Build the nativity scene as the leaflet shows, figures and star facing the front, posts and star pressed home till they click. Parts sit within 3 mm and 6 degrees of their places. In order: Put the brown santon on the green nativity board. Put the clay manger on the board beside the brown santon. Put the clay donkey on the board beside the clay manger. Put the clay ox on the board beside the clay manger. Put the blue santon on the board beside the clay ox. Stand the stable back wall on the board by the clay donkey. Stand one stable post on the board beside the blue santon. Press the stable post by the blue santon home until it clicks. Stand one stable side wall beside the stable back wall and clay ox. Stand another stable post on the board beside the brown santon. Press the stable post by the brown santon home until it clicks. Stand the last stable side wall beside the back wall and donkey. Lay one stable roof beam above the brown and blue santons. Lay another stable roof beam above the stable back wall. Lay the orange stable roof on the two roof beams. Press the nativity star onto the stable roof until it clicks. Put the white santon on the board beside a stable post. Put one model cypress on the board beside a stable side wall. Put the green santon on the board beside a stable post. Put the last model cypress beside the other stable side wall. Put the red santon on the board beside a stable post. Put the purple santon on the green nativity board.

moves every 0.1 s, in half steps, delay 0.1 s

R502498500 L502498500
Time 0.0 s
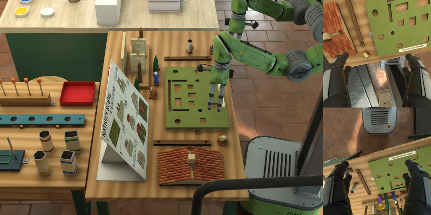C546 R581797633500600500476500403126t518426647i518574647m482574647r482426647e651762650 L556797553500600500524500597126t518574647i518426647m482426647r482574647e628761556

E490504
E466514
E439525
E426531
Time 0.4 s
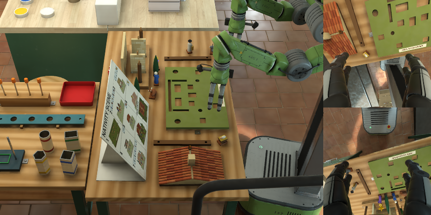C546 R581797633500600500476500403126t518426647i518574647m482574647r482426647e651762650 L556797552500600500524500597126t518574647i518426647m482426647r482574647e628761556

E435527
hold
hold
hold
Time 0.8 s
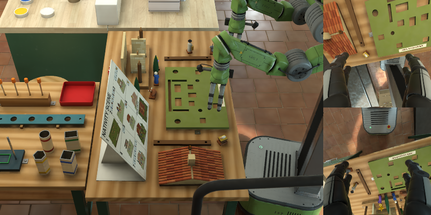C546 R581797633500600500476500403126t518426647i518574647m482574647r482426647e651762650 L556797552500600500524500597126t518574647i518426647m482426647r482574647e628761556

hold
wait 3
B502501501
B507504504
B516509508
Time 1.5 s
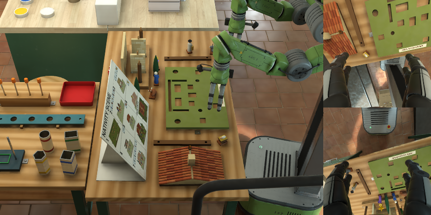C546 R581797633500600500476500403126t518426647i518574647m482574647r482426647e651762650 L556797552500600500524500597126t518574647i518426647m482426647r482574647e627761556

R498502499 B526514512
B534518516
B541522520
B547526523
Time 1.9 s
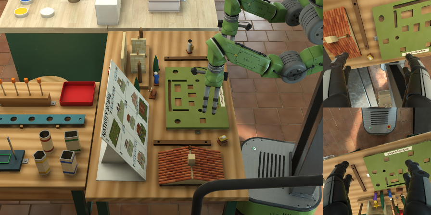C546 R571796628500600500479500402126t518426647i518574647m482574647r482426647e639762646 L547796546499600500521500598126t518574647i518426647m482426647r482574647e618761552

B552529525
B555531526
B557532527
B557532528
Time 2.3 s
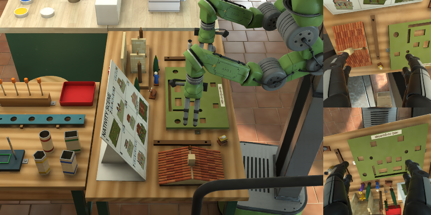C546 R544797613500600500486500401126t518426647i518574647m482574647r482426647e612762637 L527797530500600500514500599126t518574647i518426647m482426647r482574647e598761542

B555531528
B552529526
B548526523
B542523520
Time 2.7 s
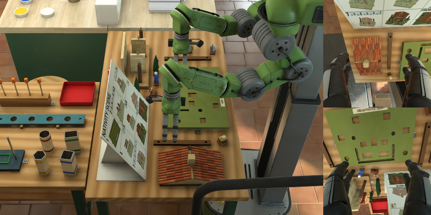C546 R517797595500600500494500400126t518426647i518574647m482574647r482426647e583762624 L507797511500600500506500600126t518574647i518426647m482426647r482574647e577761528

B535519517
B527515513
B518510509
B509505504
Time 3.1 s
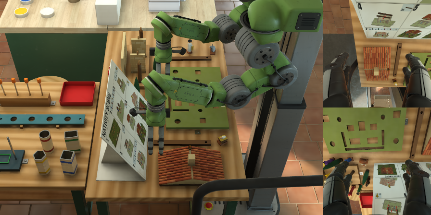C546 R500797582500600500499500400126t518426647i518574647m482574647r482426647e565762615 L494797498500600500501500600126t518574647i518426647m482426647r482574647e564761519

hold
hold
hold
hold
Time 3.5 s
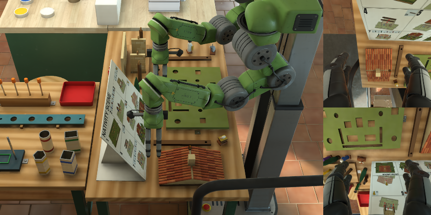C546 R499797581500600500500500400126t518426647i518574647m482574647r482426647e563762614 L494796496500600500500500600126t518574647i518426647m482426647r482574647e563761517

hold
hold
hold
L504498502
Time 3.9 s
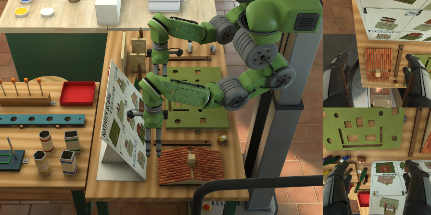C546 R498797581500600500500500400126t518426647i518574647m482574647r482426647e562762614 L493797496500600500500500600126t518574647i518426647m482426647r482574647e562761517

hold
hold
R502506502t500504500i500496500m500496500r500504500
R500514500t500509500i500491500m500491500r500509500
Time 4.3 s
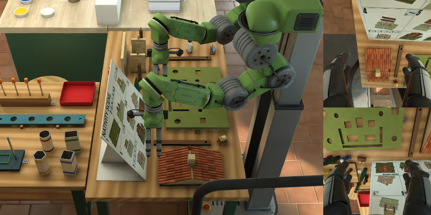C546 R499797581500600500500500400126t518426647i518574647m482574647r482426647e563762614 L493797496500600500500500600126t518574647i518426647m482426647r482574647e562761517

Rt500512500i500489500m500489500r500511500
Rt500510500i500489500m500489500r500511500
Rt500507500i500489500m500489500r500511500
R504500502t500505500i500489500m500489500r500511500
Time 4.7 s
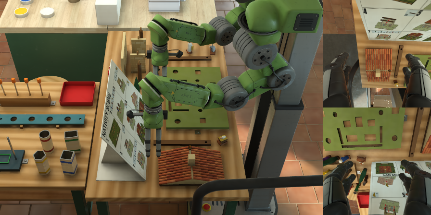C546 R498799581500600500500500400108t518438647i518562647m482562647r482438647e563763614 L493797496500600500500500600126t518574647i518426647m482426647r482574647e562761517

Rt500505500i500489500m500489500r500511500
Rt500506500i500489500m500489500r500511500
Rt500507500i500489500m500489500r500511500
Rt500508500i500489500m500489500r500511500 B500495500
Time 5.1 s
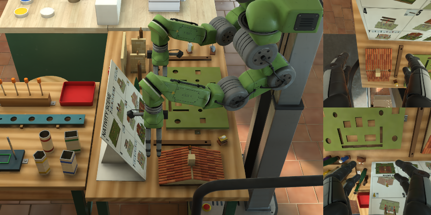C546 R499799581500600500500500400088t518445647i518549647m482549647r482451647e563764614 L493797496500600500500500600126t518574647i518426647m482426647r482574647e562761517

Rt500509500i500489500m500489500r500511500 B500483501
Rt500509500i500488500m500488500r500512500 B499468502
Rt500509500i500488500m500488500r500512500 B499459502
Rt500508500i500489500m500489500r500511500 B499458501
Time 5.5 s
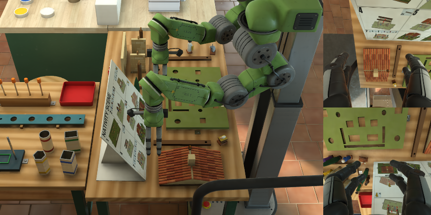C546 R499799585500600501500501400064t518456647i518536647m482536647r482464647e563764620 L493797501500600501500499600126t518574647i518426647m482426647r482574647e562761524

Rt500511500i500494500m500494500r500506500 B499467501
Rt500512500i500496500m500496500r500504500 B499483500
Rt500503499i500495499m500495499r500505499
Rt500512497i500480494m500480494r500520494
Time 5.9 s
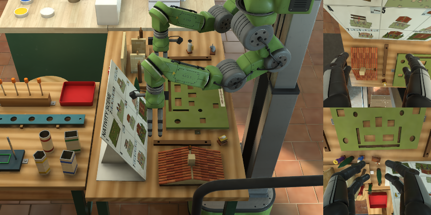C546 R499799604500600499500499400040t518470647i518526647m482526647r482474647e563763634 L494796519500600499500501600126t518574647i518426647m482426647r482574647e563762538

Rt500504500i500500499m500500499r500500499
Rt500512497i500489496m500489496r500511496
Rt500499501i500510502m500510502r500490502
Ri500507502m500507502r500493502
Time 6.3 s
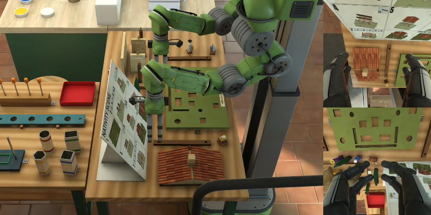C546 R499799598500600501500501400025t518477646i518518645m482518645r482482645e563763633 L494797514500600501500499600126t518574647i518426647m482426647r482574647e563761537

hold
hold
hold
Ri500501500m500501500r500499500
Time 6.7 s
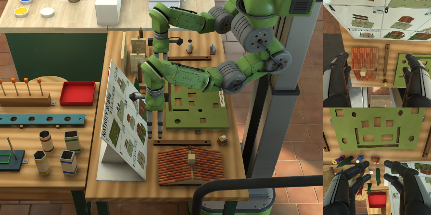C546 R499799601500600500500500400033t518475646i518524646m482524646r482476646e563764634 L494796517500600500500500600126t518574647i518426647m482426647r482574647e563761537

R492498504500504498500
R468498516500514496500
R438500525498526492500
R411500533498538488500
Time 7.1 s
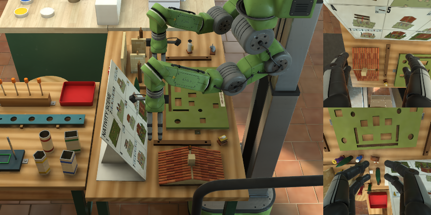C546 R496799601502600500496500400034t518475646i518525646m482525646r482475646e560763633 L494797515500600500500500600126t518574647i518426647m482426647r482574647e563761537

R397498536498546486500
R393498538496548486500
R393498540494548488500e396468504
R393498542492550490500e396464512
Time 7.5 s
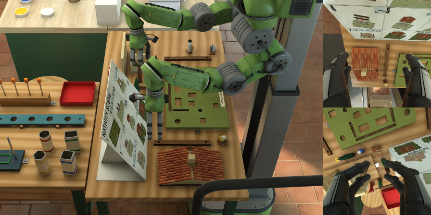C546 R476799609513599496466501406034t518475646i518525646m482525646r482475646e540757630 L494797516500600500500500600126t518574647i518426647m482426647r482574647e563761537

R397504536492550490500e400464516
R406522521490548490500e406488515 Le498498500
R426540501490546492500e428518511
R470556476492540496500e474546502 Le496500498
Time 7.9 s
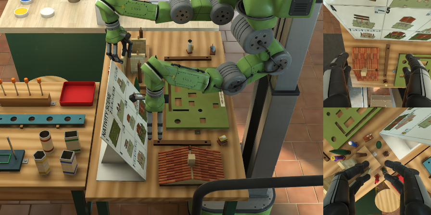C546 R454801615520597485435502424034t518475646i518525646m482525646r482475646e518750633 L494797516500600500500500600126t518574647i518426647m482426647r482574647e563761537

R509564458494530498500
R531568450
R533568454
R522560468498500504500
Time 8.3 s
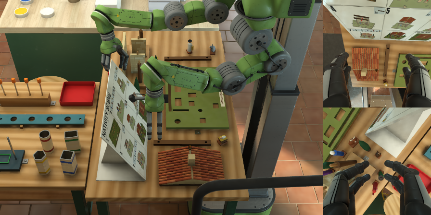C546 R452814608520595477421502439034t518475646i518525646m482525646r482475646e516759632 L494797516500600500500500600126t518574647i518426647m482426647r482574647e563761537

R512546482
R506524494
hold
hold
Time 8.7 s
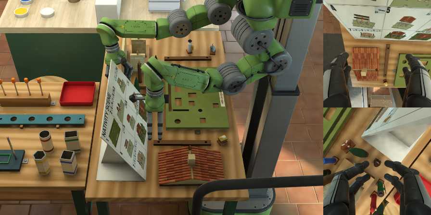C546 R455824603519595476421501439034t518475646i518525646m482525646r482475646e519766631 L494797516500600500500500600126t518574647i518426647m482426647r482574647e563761537

hold
hold
hold
R502498502
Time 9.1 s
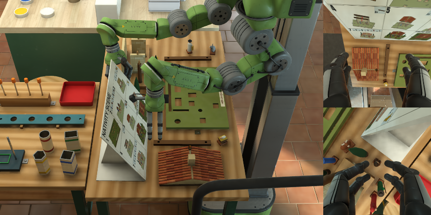C546 R455824603519595476421500439034t518475646i518525646m482525646r482475646e520766631 L494797516500600500500500600126t518574647i518426647m482426647r482574647e563761537

R504498502
R504498502
hold
hold
R500506504500496500500
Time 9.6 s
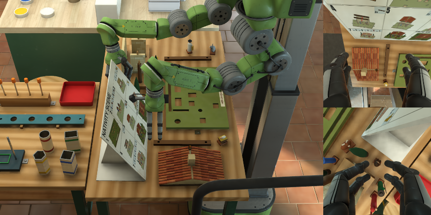C546 R455824603519595476421500439034t518475646i518525646m482525646r482475646e520766631 L494797516500600500500500600126t518574647i518426647m482426647r482574647e563761537

R498514506498492498500
R498522504
R500526502500498500500
R502540500
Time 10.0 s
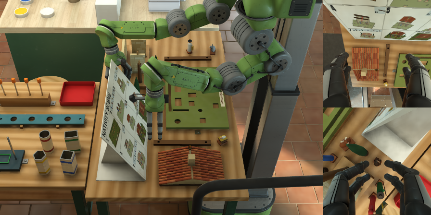C546 R454827604521595476423501436034t518475646i518525646m482525646r482475646e518766631 L494797516500600500500500600126t518574647i518426647m482426647r482574647e563761537

R504550500
R504548502
R502536502t500502500i500498500m500498500r500502500
R502524500t500508500i500492500m500492500r500508500
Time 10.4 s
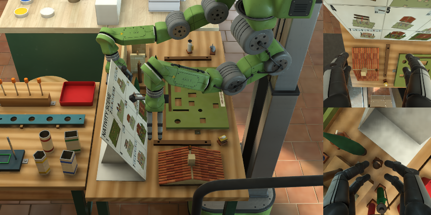C546 R455837604521595476423501436034t518475646i518525646m482525646r482475646e518768631 L494797516500600500500500600126t518574647i518426647m482426647r482574647e563761537

R500512500t500511500i500488500m500488500r500512500
Rt500501500i500498500m500498500r500502500
R502500502t500504499i500493498m500493498r500507498
Rt500501500i500499500m500497500r500504500
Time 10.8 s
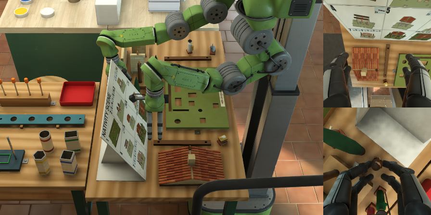C546 R454840604521595476423501436020t518482646i518518647m482517646r482483646e517769631 L494797516500600500500500600126t518574647i518426647m482426647r482574647e563761537

Rt500503499i500496499m500496499r500504499
Rt500505499i500492498m500493498r500507498
Rt500506498i500490497m500493497r500507497
R502494500t500507498m500493498r500507498
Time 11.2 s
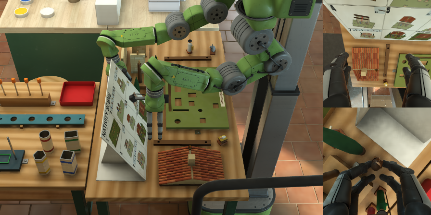C546 R455840604520595476423501436015t518484646i518515646m482511645r482489645e517769631 L494797516500600500500500600126t518574647i518426647m482426647r482574647e563761537

R504468500i500490497
R504438502t500507498
R504410502
R508392504m500498499
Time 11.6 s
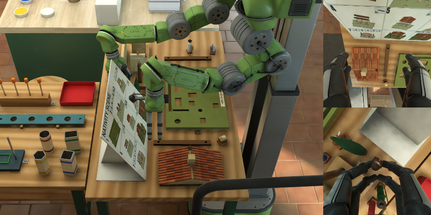C546 R455832604520595476423500436014t518484646i518515646m482507644r482493644e519768631 L494797516500600500500500600126t518574647i518426647m482426647r482574647e563761537

R516386512
R528390522
R552410533
R575434535500498498500
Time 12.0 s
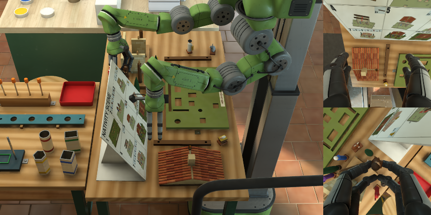C546 R459809607519595476423499436014t518484647i518515646m482507644r482493644e522762632 L494797516500600500500500600126t518574647i518426647m482426647r482574647e563761537

R596470521500492498500
R604500502500482496500
R598528483502466496500
R582544473502450496500
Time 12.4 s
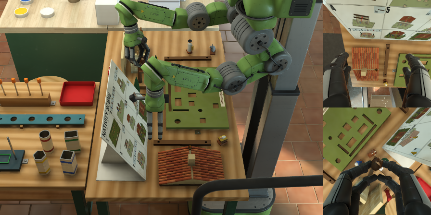C546 R478804610520595478429499430014t518484647i518515646m482507644r482493644e538760635 L494797516500600500500500600126t518574647i518426647m482426647r482574647e563761537

R566550473502440496500
R554548479500436496500
R540540487500432498500
R532534492500430500500
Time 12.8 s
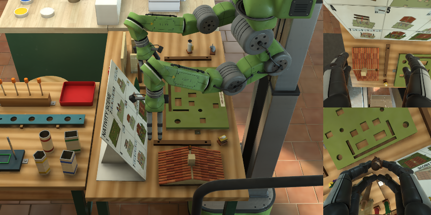C546 R492814605529595490466501406014t518484647i518515646m482507644r482493644e547762632 L494797516500600500500500600126t518574647i518426647m482426647r482574647e563761537

R530530498500430500500e510480488 Le500502500
R530528502502430500500e514488490
R534522507500430500500e524508494
R542520513500430500500e538520503
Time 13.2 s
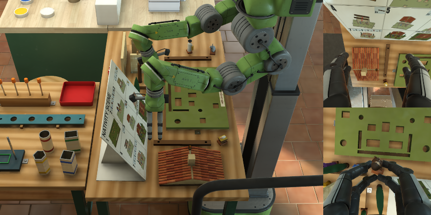C546 R498821605530595507517501402014t518484647i518515646m482507644r482493644e550759630 L494797516500600500500500600126t518574647i518426647m482426647r482574647e563761537

R550510519500436500500e550516511
R554506525502446500500e556514519
R548510523502460500500e548516519
R534512517500472500500e534520515 Le498498500
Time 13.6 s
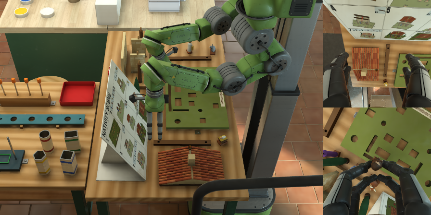C546 R507823610524595519558502418014t518484647i518515646m482507644r482493644e560763632 L494797516500600500500500600126t518574647i518426647m482426647r482574647e563762537

R518510508500484498500
hold
R502500500
hold
